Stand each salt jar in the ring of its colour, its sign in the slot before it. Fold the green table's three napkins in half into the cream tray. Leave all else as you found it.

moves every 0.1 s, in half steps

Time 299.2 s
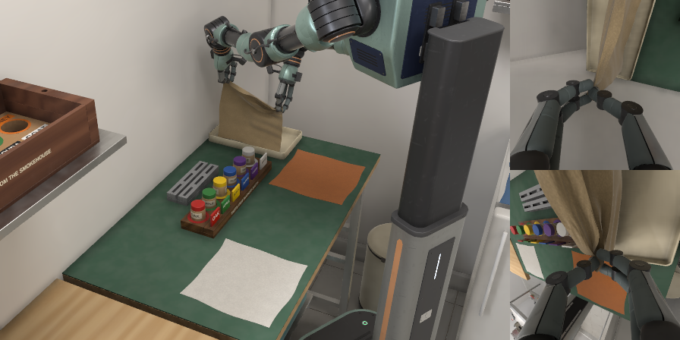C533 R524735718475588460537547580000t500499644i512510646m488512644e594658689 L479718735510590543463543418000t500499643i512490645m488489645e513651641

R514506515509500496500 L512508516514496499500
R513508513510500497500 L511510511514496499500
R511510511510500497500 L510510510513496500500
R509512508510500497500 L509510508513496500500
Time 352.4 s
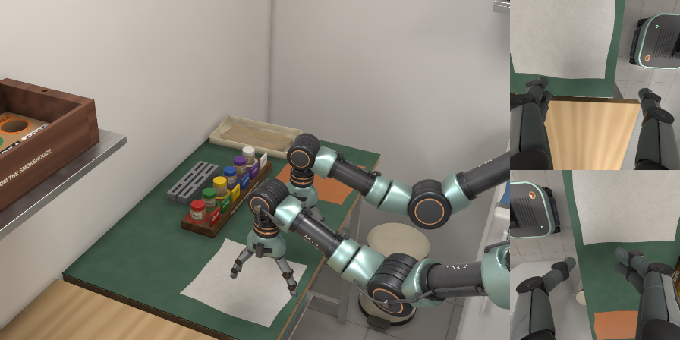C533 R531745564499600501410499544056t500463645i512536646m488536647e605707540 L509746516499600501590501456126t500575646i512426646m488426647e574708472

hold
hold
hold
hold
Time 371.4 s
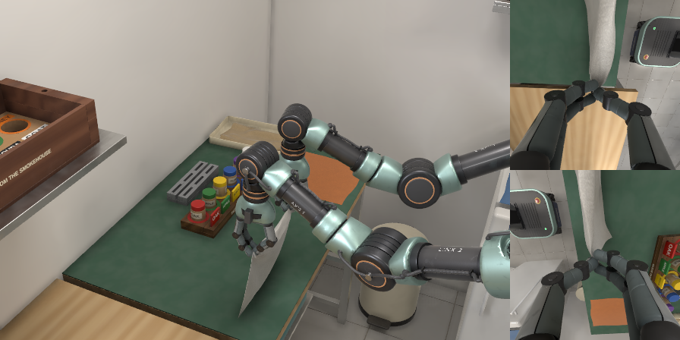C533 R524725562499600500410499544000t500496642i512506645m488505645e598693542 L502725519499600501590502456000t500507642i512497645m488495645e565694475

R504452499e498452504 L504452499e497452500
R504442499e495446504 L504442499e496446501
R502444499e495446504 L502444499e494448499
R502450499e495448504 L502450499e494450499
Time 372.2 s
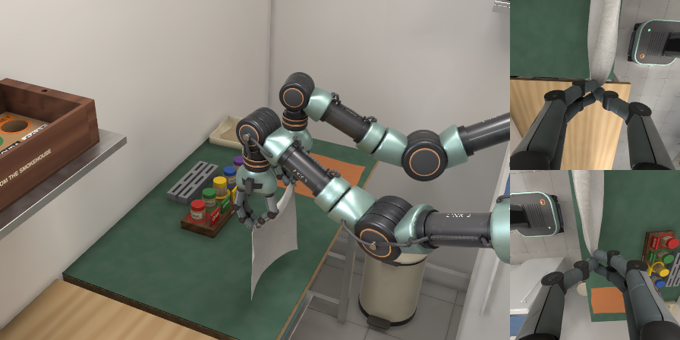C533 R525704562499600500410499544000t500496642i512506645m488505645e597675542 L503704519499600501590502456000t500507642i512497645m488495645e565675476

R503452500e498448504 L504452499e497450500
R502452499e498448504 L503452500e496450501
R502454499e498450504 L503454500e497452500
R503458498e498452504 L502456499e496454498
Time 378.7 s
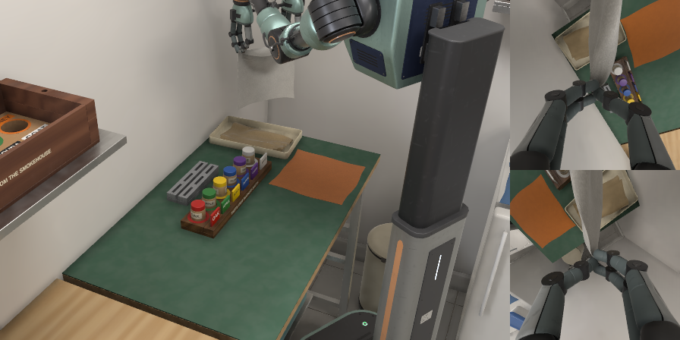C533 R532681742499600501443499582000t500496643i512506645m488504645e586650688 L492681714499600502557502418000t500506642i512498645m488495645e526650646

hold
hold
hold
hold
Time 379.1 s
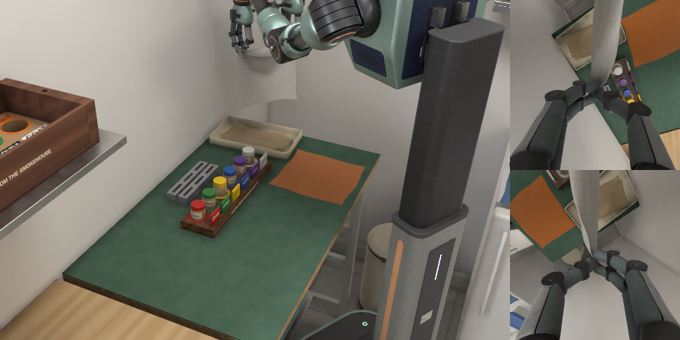C533 R532681742499600501443499582000t500496643i512506645m488504645e586650688 L492681714499600502557502418000t500506642i512498645m488495645e526650646

hold
hold
hold
hold
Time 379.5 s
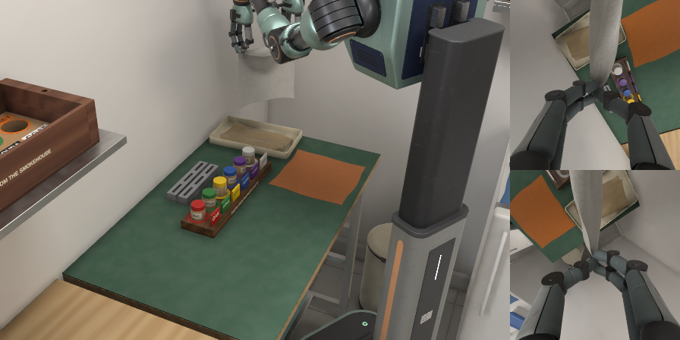C533 R532681742499600501443499582000t500496643i512506645m488504645e586650688 L492681714499600502557502418000t500506642i512498645m488495645e526650646

hold
hold
hold
hold
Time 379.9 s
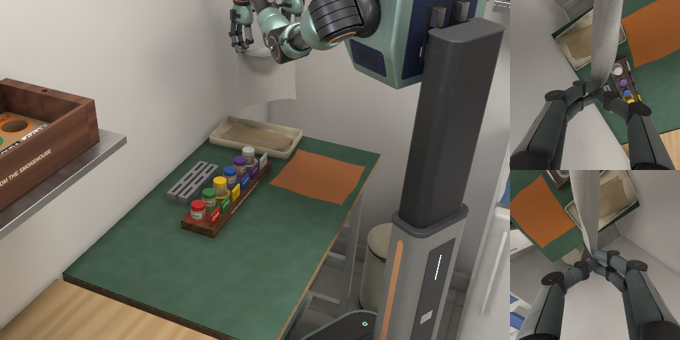C533 R532681742499600501443499582000t500496643i512506645m488504645e586650688 L492681714499600502557502418000t500506642i512498645m488495645e526650646

hold
hold
hold
hold
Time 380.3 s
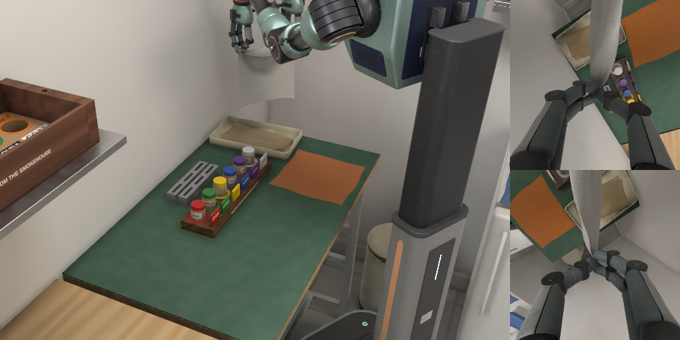C533 R532681742499600501443499582000t500496643i512506645m488504645e586650688 L492681714499600502557502418000t500506642i512498645m488495645e526650646

hold
hold
hold
hold
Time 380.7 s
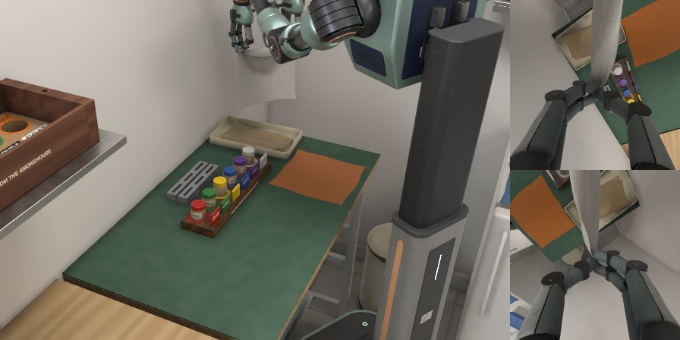C533 R532681742499600501443499582000t500496643i512506645m488504645e586650688 L492681714499600502557502418000t500506642i512498645m488495645e526650646

R502502496497502500500 L500502497500502500500
R502508496496504498500 L499508498500504500500
R504514495492508496500 L497516500499506498500
R502520493488510494500 L496522501497510500500
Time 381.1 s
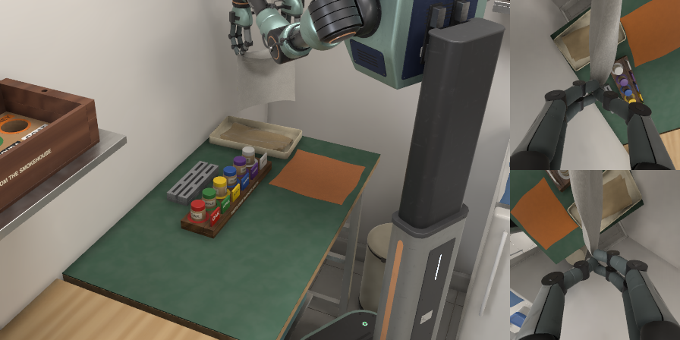C533 R532683741501600497445502584000t500496642i512506645m488504645e586649689 L491683714500600501555501417000t500506642i512498645m488495645e525650646

R503526490485512494500 L491526502497512500500
R501530489484514492500 L490530503497514500500
R502532486484516492500 L488534504496514498500
R501530484484516492500 L488534504498514497500
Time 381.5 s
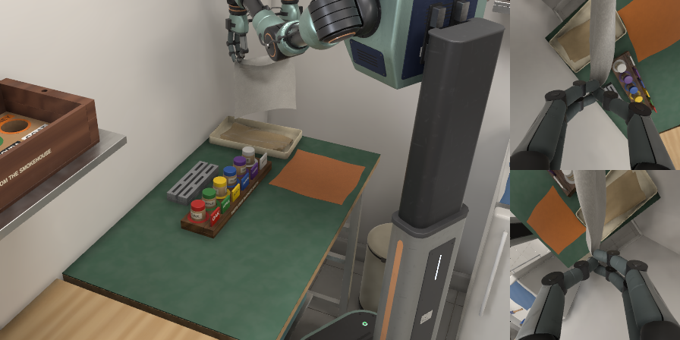C533 R532690739505599486454515587000t500496642i512506645m488504645e586645693 L489690715500600498547498412000t500506642i512498645m488495645e523649646

R501532482484516492500 L488534504499516498500
R503532480484516492500 L488534504499516498500
R503532478486518495500 L486532505501518502500
R503532478489520496500 L485534507504522502500
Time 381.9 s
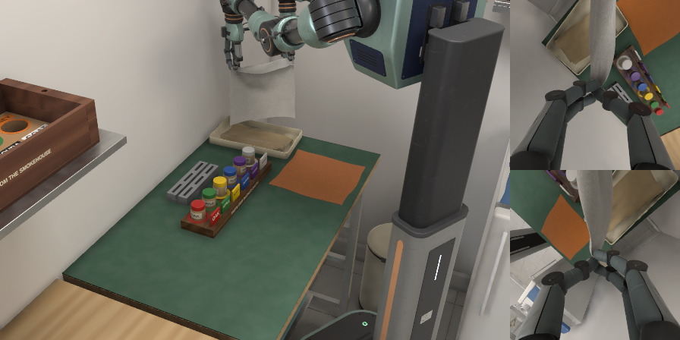C533 R532698735508596473467528590000t500496642i512506645m488504645e586640696 L485698717501600498535497406000t500506642i512498644m488495645e520646646

R502534473490522497500 L486536508507524502500
R501528472493522498500 L486532508507522502500
R501526469490524497500 L485530507507522502500
R500522470490524497500 L486524508510522503500
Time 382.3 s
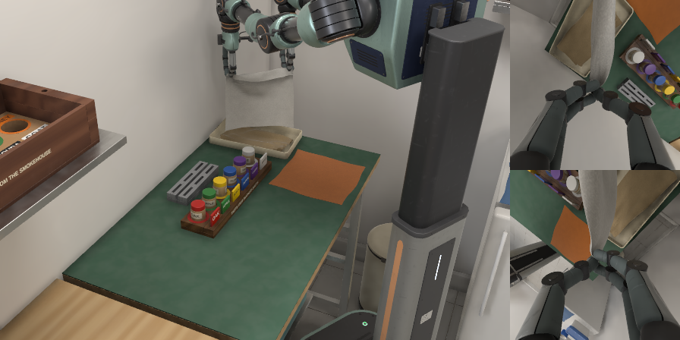C533 R531704730505594466483535592000t500496642i512506645m488504645e587641696 L482706720500600502519502402000t500506642i512498644m488495645e517644647

R499518473489522499500 L488522507511522501500
R501518472490522500500 L490520507511522501500t500487494
R499514473489522499500 L490516507510522503500
R498512471489522499500 L493514508511522501500
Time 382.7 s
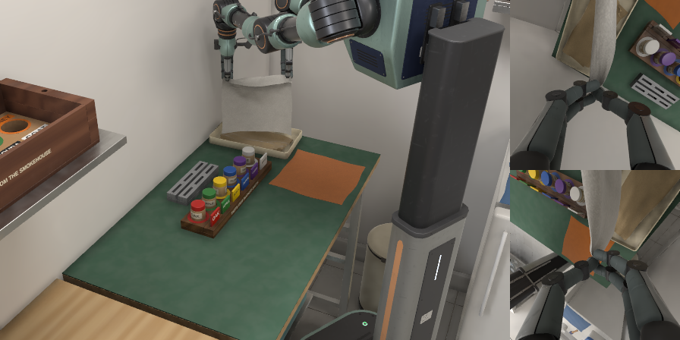C533 R530708725500591458498542591000t500496642i512506645m488504645e588644695 L479710723500600509503509400000t500506642i512498644m488494645e516643646

R495506474487520500500 L493510508513522500500m500513494
R497508472487520500500 L494510505513522500500t500487493i500511494
R495506471487520500500 L494508505513522500500
R495506471487520500500 L496508505513520500500
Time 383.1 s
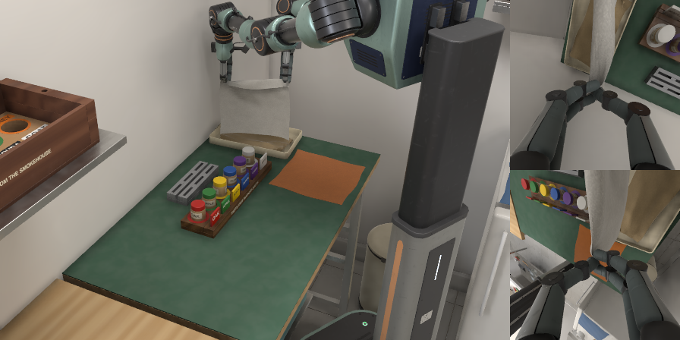C533 R528710720494587451510550586000t500496642i512506645m488504645e589646694 L478713725502598518488518402000t500505642i512499644m488494645e514645645

R494504472488520501500 L496506505514520499500
R495502474490520503500 L496506505516520498500
R495500474490520503500 L498504504516520498500
R493502475490522503500 L498502504516518498500
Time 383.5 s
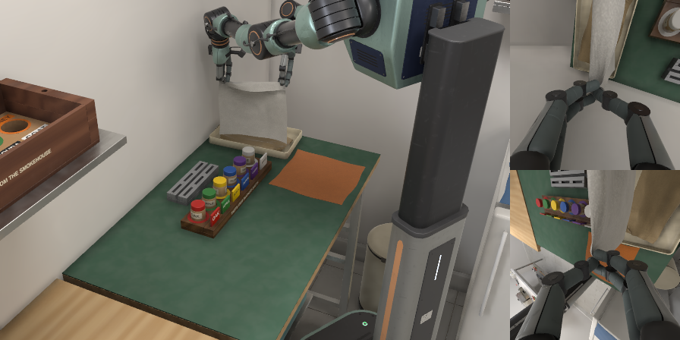C533 R525711715485582445522557580000t500496642i512506645m488504645e591652692 L477714728507596528475528407000t500505642i512499644m488494645e512647642

R493500478491520504500m500487493 L498502504516516498500
R495500481492516503500 L498502501513514497500
R496498485494512502500 L500500500509512498500
R497498490497508502500 L502498499506508498500
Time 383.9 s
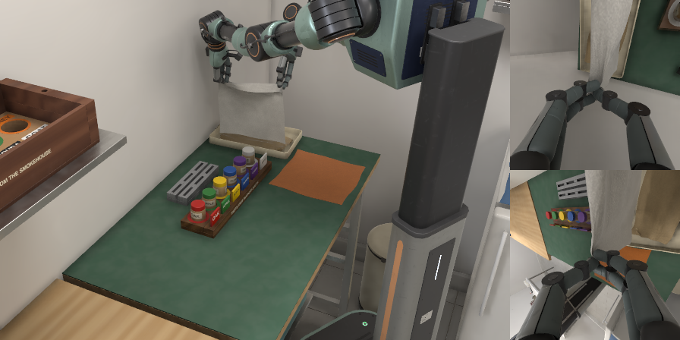C533 R524711712478580444528560574000t500496642i512506645m488504645e593657689 L476715729511593534468535412000t500505642i512499644m488494645e510647641

R501498494498504501500
R502498496
hold
hold
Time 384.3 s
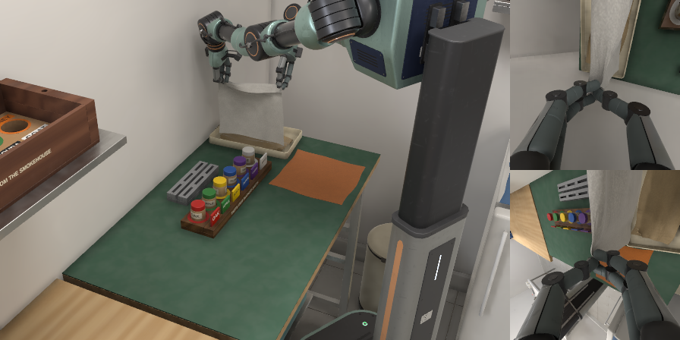C533 R523711712477579443530561573000t500496642i512506645m488504645e593658688 L476715729512593535467537413000t500505642i512499644m488494645e510647641

hold
hold
R505498496
hold
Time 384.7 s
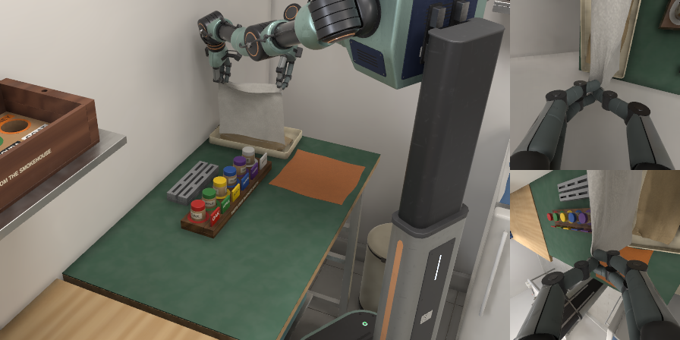C533 R523711712477579443529561573000t500496642i512506645m488504645e593658688 L476715729512593535467537413000t500505642i512499644m488494645e510647641

hold
R505496496
hold
hold
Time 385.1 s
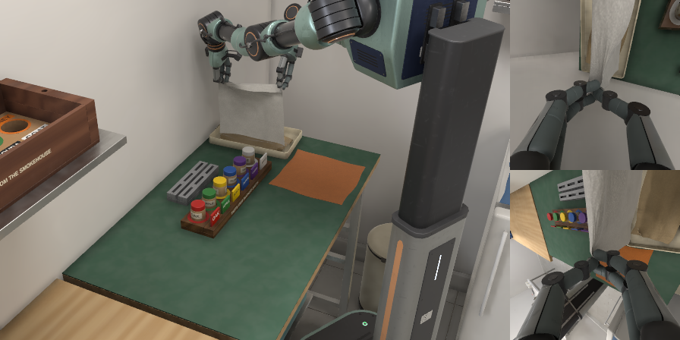C533 R524711712477579443529561573000t500496642i512506645m488504645e594659688 L476715729512593535467537413000t500505642i512499644m488494645e510647641

hold
hold
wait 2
R502502499 L502500496501500502500
R498506501 L500504497504500502500
